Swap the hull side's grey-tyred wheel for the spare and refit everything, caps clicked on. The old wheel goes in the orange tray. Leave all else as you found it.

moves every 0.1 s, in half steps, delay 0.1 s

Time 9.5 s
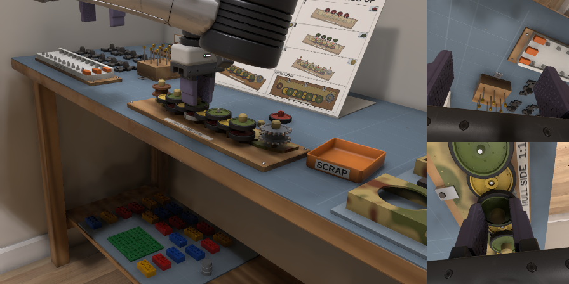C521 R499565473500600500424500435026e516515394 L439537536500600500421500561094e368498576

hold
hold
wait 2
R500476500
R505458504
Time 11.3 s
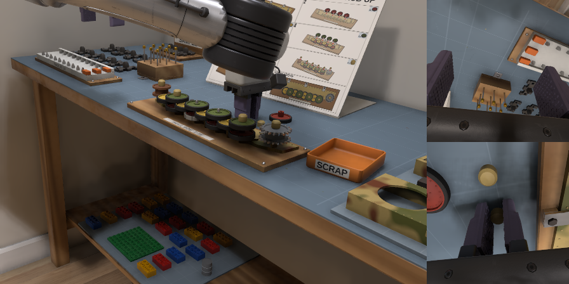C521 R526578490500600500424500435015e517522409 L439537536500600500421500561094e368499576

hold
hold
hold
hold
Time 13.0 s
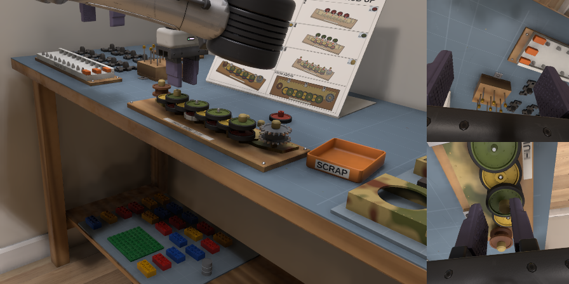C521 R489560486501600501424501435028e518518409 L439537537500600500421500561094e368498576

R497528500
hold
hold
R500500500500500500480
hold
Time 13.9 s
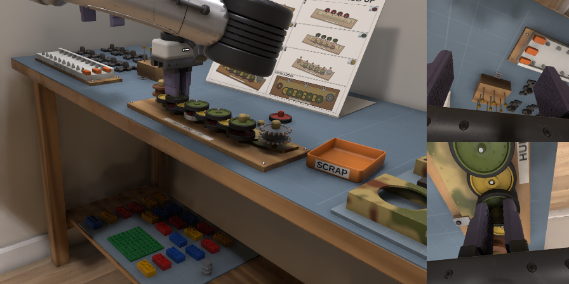C521 R488565486500600500425500434015e517521410 L439537537500600500421500561094e368498576

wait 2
R501476498
R503458502
R524464525
R543490550
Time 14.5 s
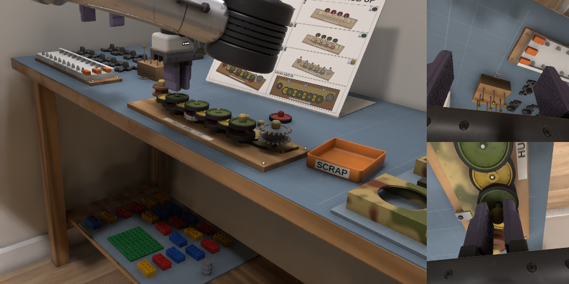C521 R488561486500600500425500434015e517519410 L439537536500600500421500561094e368498576

R558512566
R561528568
R559544564
R553556560
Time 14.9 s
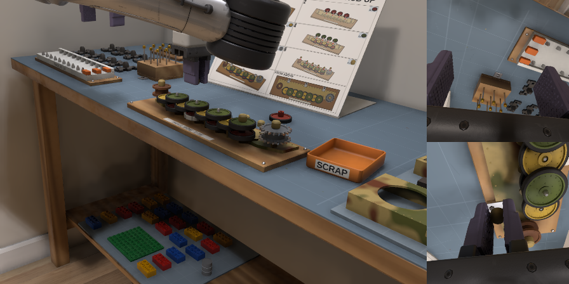C521 R499562498499600499425499434015e517520419 L439537537500600500421500561094e368498576

R541568548
R530570533e491522528
R516554515
R506532505501500498513
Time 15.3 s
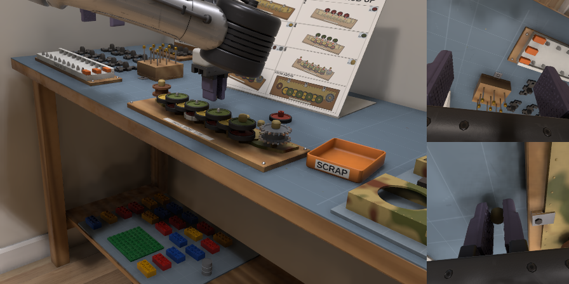C521 R508575508500600499425499434015e515525427 L439537537500600500421500561094e368498576

hold
hold
hold
R500502500
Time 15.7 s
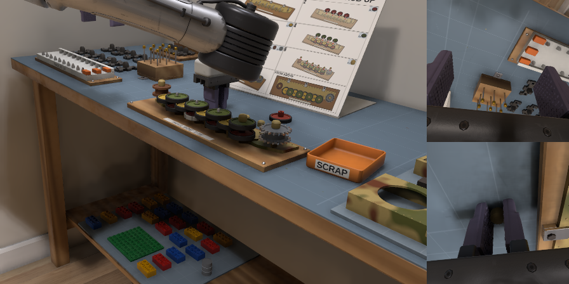C521 R509579509500600500425500434020e515527428 L439537536500600500421500561094e368499576

hold
hold
hold
R500470500
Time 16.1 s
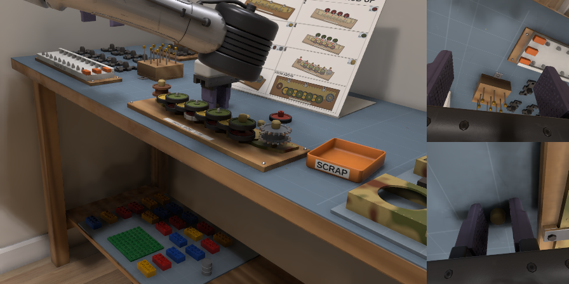C521 R509579509500600500425500434028e515527428 L439537536500600500421500561094e368499576

R501442496500500500533
R503436470
R501452436
R502458411
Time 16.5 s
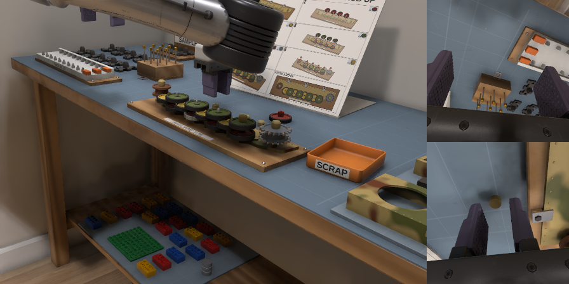C521 R509569505500600500425501434028e516523425 L439537537500600500421500561094e368499576

R502458401
R503460400
R501466398
R501476396
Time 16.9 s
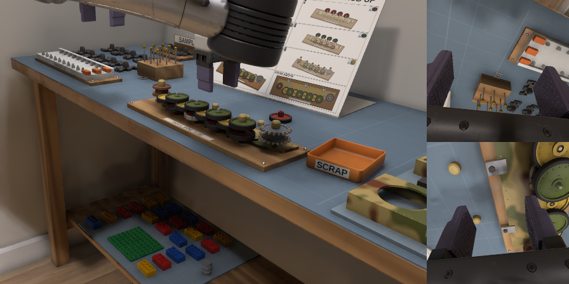C521 R509560485501600500425501434061e518517406 L439537537500600500421500561094e368499576

R501490396
R502514407
R501538426
R500548460
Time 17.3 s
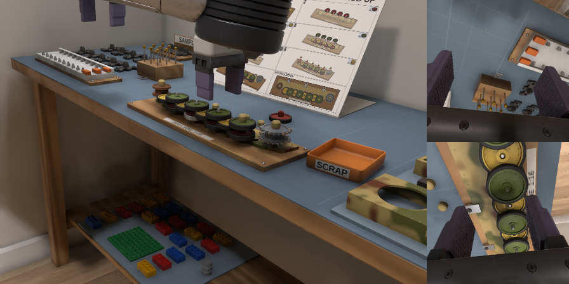C521 R510561463500600500425500434061e513508381 L439537536500600500421500561094e368499576

R500546487
R500528500
hold
hold
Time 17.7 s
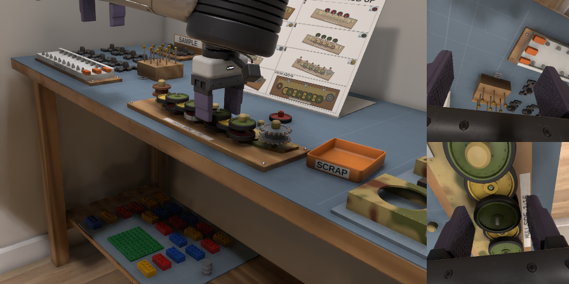C521 R509568461500600500425500434061e512509380 L439537537500600500421500561094e368499576

R501500498500500500480
R502500501
hold
hold
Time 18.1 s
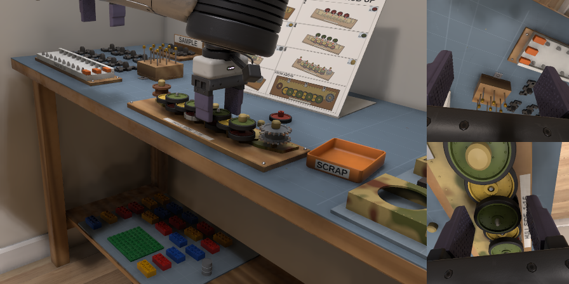C521 R510568461500600500425500434061e512509380 L439537536500600500421500561094e368499576

hold
hold
hold
hold
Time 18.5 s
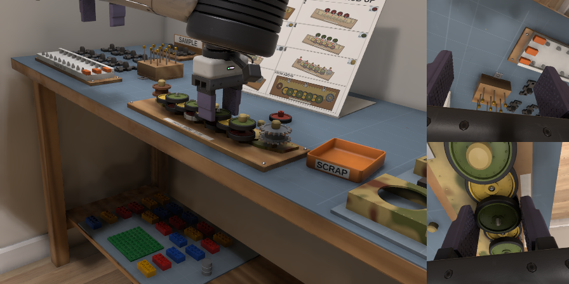C521 R510568461500600500425500434049e512509380 L439537536500600500421500561094e368499576

hold
R500500500500500500490
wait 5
R500470500
R506444499
R533444500
R563464502
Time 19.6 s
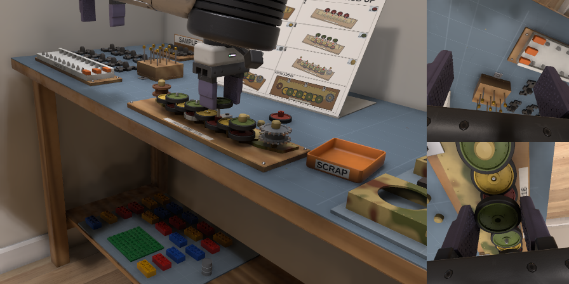C521 R511560461500600500425500434049e512507380 L439537536500600500421500561094e368499576

R589488504
R602508504e507500518
R603524502
R602534501
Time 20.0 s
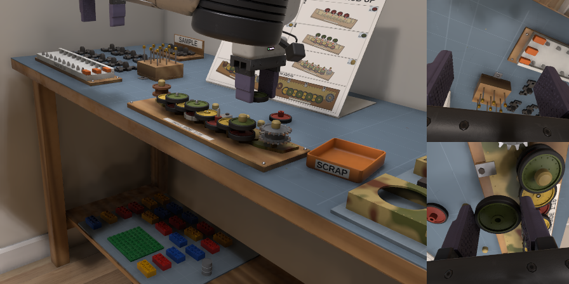C521 R532560462499600500425500434049e513507382 L439537537500600500421500561094e368498576

R596548502
R589558502
R573568502
R554570501
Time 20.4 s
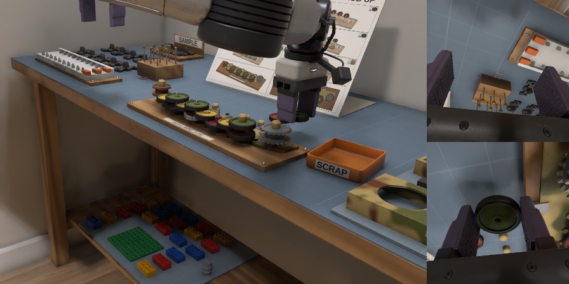C521 R551571462499600500425500434049e515512390 L439537536500600500421500561094e368498576

R530554500
R511532498498500499512
R501514498
hold
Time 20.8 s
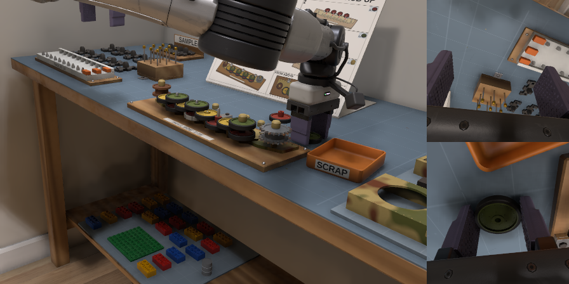C521 R554579462500600500425499434052e515515393 L439537536500600500421500561094e368498576

hold
hold
hold
R488474503
R472446507
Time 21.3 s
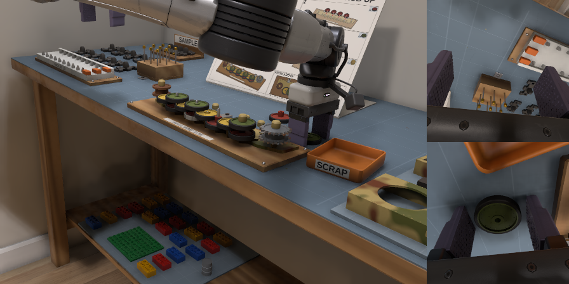C521 R554579462500600500425500434061e515515393 L439537536500600500421500561094e368498576

R448430513
R425434516
R406446519
R397458520
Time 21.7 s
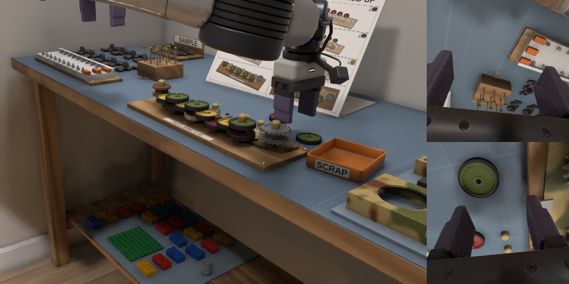C521 R544566464500600500425500434061e515511389 L439537536500600500421500561094e368498576

R392472521e501488496
R389482524
R388494523
R388504523
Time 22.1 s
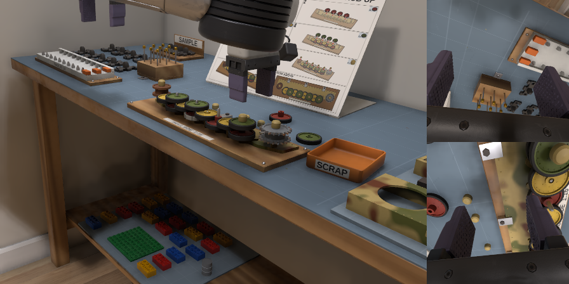C521 R522559468501600500425500434061e515509388 L439537536500600500421500561094e368499576

R396520522
R413532520
R447538510
R480534503
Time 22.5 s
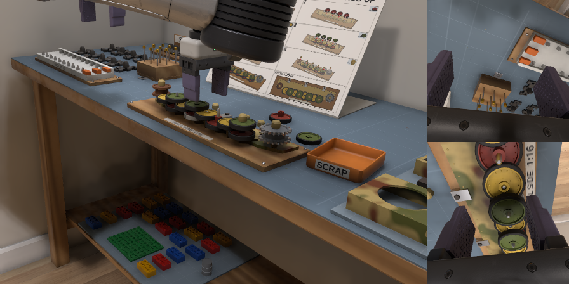C521 R501563473501600499425500434061e516513393 L439537536500600500421500561094e368498576

R498522499
hold
R502502501
R500502500500500500480
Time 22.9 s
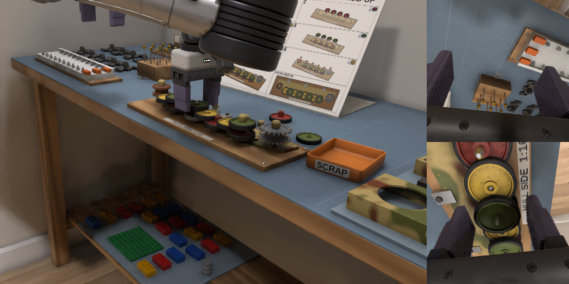C521 R499567473500600499425500434061e515516394 L439537536500600500421500561094e368498576

R500500500
hold
hold
hold
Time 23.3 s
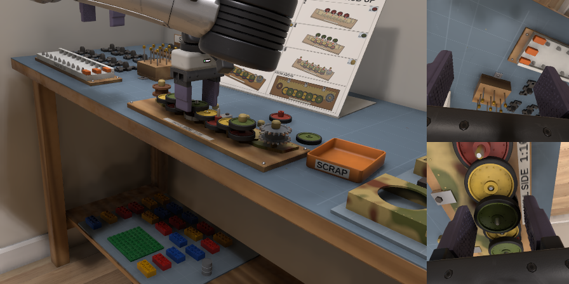C521 R499567473500600499425500434051e515516394 L439537536500600500421500561094e368498576

hold
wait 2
R500466500
R504436505
R523446530
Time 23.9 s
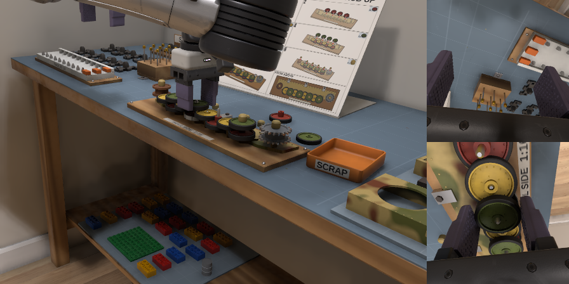C521 R499565473500600499425500434049e516515394 L439537537500600500421500561094e368499576

R544482558
R557512578
R560528583e508516573
R560544580e503520572
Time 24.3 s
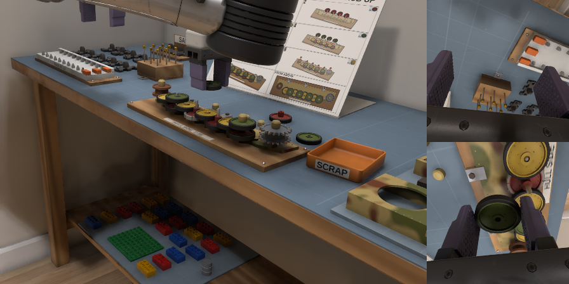C521 R507559484499600499425499434049e517516403 L439537537500600500421500561094e368498576

R556556575
R544570561
R532572544
R518556523
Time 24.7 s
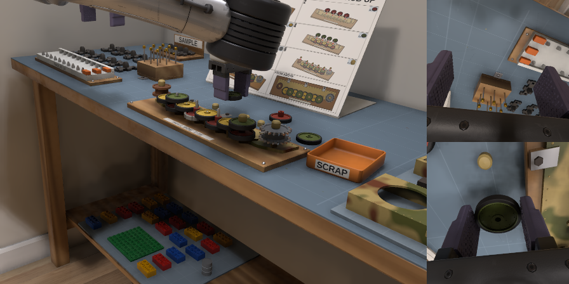C521 R518570499499600499425499434049e517521418 L439537537500600500421500561094e368498576

R505534506501500498512
R501516498
hold
hold
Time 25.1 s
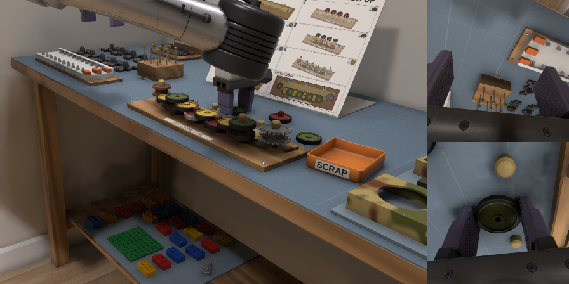C521 R520578502500600499425500434052e516525421 L439537536500600500421500561094e368498576

R500500500
hold
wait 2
R500488500
R497474498
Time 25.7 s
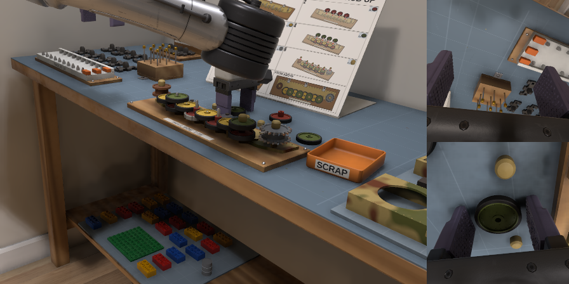C521 R520578502500600499425500434061e516525421 L439537536500600500421500561094e368498576

R483450492
R465432484
R440428470
R420440460
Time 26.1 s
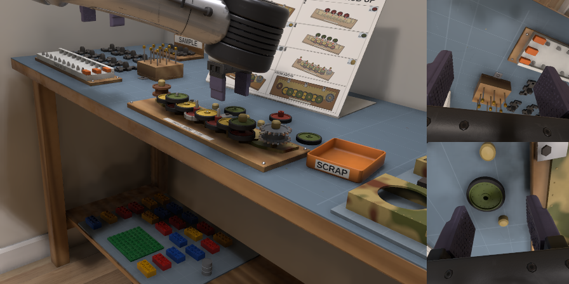C521 R513565498500600500425500434061e517520417 L439537537500600500421500561094e368498576

R408456453
R403474452e503488470
R411502456
R425526464
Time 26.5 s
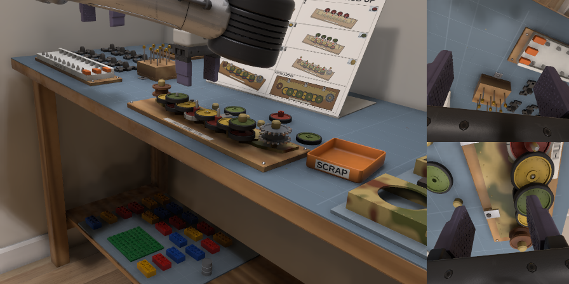C521 R496559490501600500425501434061e518518412 L439537536500600500421500561094e368499576

R454542478
R482544491
R498528499
R500510500
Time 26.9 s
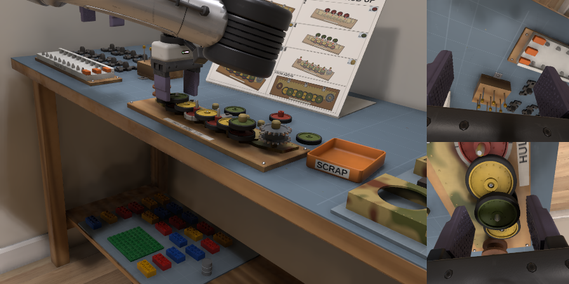C521 R488567486500600499425500434061e517522410 L439537536500600500421500561094e368499576

R500502500
R500500500500500500480
R500500500
hold
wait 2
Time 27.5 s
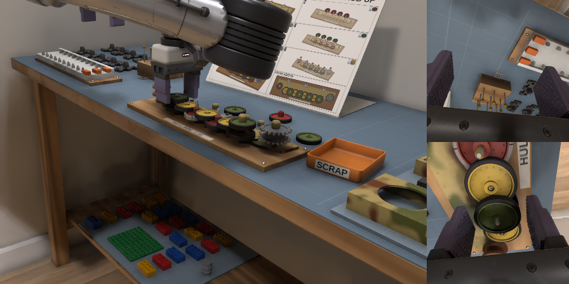C521 R488567486500600499425500434060e517522410 L439537536500600500421500561094e368499576

hold
hold
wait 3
R500466500
R502436507
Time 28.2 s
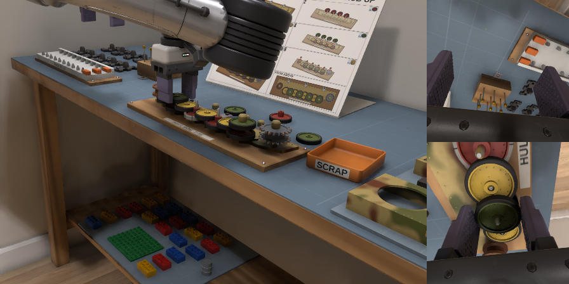C521 R488567486500600499425500434049e517521410 L439537536500600500421500561094e368499576

R515446536
R530482570
R539512594
R543526602
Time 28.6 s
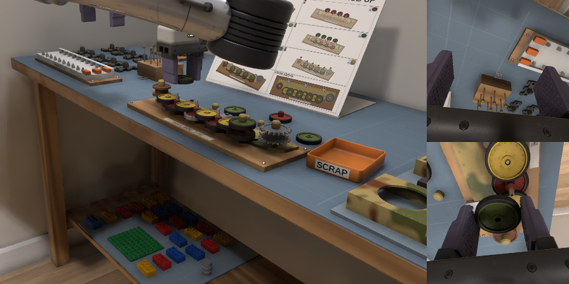C521 R492559496500600499425499434049e517520421 L439537536500600500421500561094e368499576

R544542598
R540556593
R534570575e482522561
R524574555
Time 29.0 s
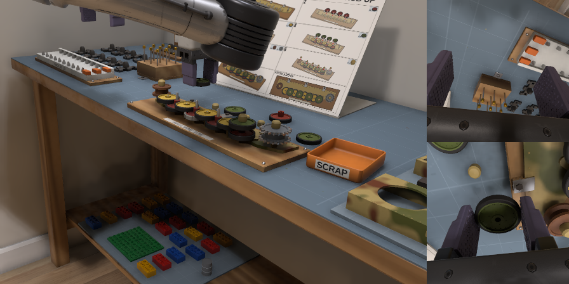C521 R501568516499600499425499434049e514525437 L439537536500600500421500561094e368499576

R514558528
R504534511501500498512
R502514501
hold
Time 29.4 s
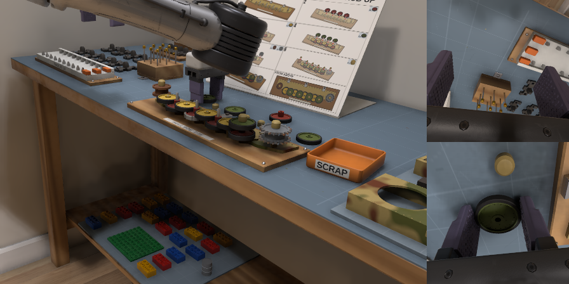C521 R503578521500600499424500434049e512528440 L439537536500600500421500561094e368499576

hold
hold
hold
R500466500
R499434494
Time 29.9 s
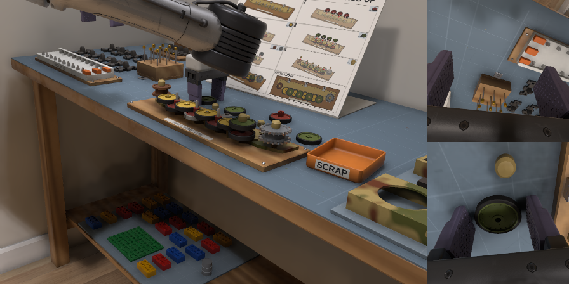C521 R503578521500600500424500434061e512528440 L439537536500600500421500561094e368499576

R502430464
R502452427
R501464398
R501468388
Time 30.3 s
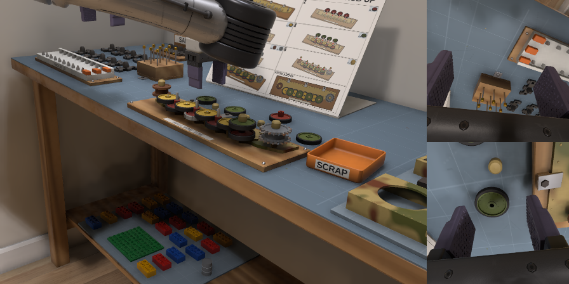C521 R504566514501600500424500434061e515523433 L439537537500600500421500561094e368499576

R502470387
R504476385
R502486384
R502498384
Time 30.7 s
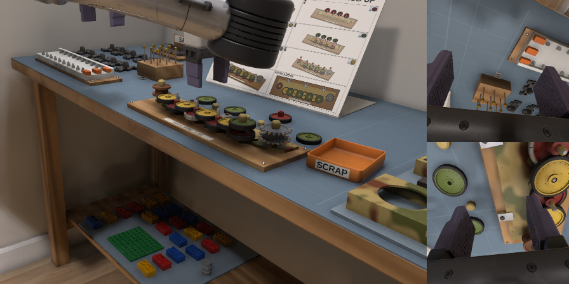C521 R504560491501600500424501434061e518518410 L439537537500600500421500561094e368499576

R501522398
R501544418
R500552453
R499546484
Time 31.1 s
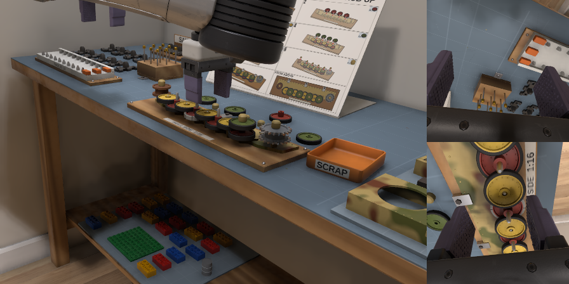C521 R504565468501600500424500435061e514512387 L439537536500600500421500561094e368499576

R500528500
hold
hold
R500500500500500500480
